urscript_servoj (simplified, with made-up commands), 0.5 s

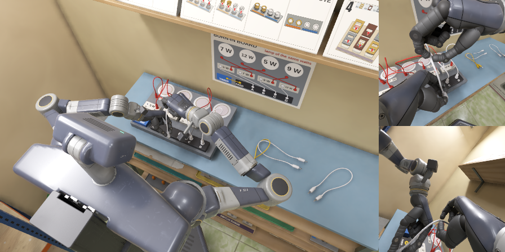R joints 43 75 -79 111 98 -30 -18, 424 68 266, 16 63 -76, 20 73 65, 0, tips 17 35 109, 19 56 111, 6 45 65, -10 42 58, -22 41 52. L joints 61 83 -86 128 77 -57 71, 370 59 168, -24 -52 -82, -97 19 16, 4, tips 15 -37 124, 24 -58 126, 6 -56 125, -10 -41 58, -21 -40 52. Torso joints 526. Base. Camera -112 -419 1202, 44 33 -83, 47 -88 -9
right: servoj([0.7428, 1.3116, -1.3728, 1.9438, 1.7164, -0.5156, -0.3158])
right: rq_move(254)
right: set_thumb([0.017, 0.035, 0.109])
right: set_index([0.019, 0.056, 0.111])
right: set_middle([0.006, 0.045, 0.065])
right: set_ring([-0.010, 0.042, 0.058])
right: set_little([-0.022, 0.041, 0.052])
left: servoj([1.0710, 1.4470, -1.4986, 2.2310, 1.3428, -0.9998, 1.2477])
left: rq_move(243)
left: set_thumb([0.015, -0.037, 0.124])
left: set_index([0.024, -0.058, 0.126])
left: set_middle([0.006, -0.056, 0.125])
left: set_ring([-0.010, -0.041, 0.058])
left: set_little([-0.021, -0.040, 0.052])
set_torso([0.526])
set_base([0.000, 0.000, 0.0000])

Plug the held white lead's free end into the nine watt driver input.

right: servoj([0.6197, 1.7588, -1.2537, 1.7909, 1.9046, -0.9301, -0.0884])
right: rq_move(146)
right: set_thumb([0.013, 0.009, 0.117])
right: set_index([0.015, 0.086, 0.118])
right: set_middle([0.006, 0.043, 0.074])
right: set_ring([-0.010, 0.041, 0.064])
right: set_little([-0.022, 0.039, 0.060])
left: servoj([1.0683, 1.4487, -1.4953, 2.2320, 1.3432, -1.0023, 1.2516])
left: rq_move(255)
left: set_thumb([0.016, -0.050, 0.120])
left: set_index([0.022, -0.049, 0.123])
left: set_middle([0.006, -0.050, 0.122])
left: set_ring([-0.011, -0.042, 0.057])
left: set_little([-0.021, -0.041, 0.051])
set_base([0.000, 0.000, 0.0002])
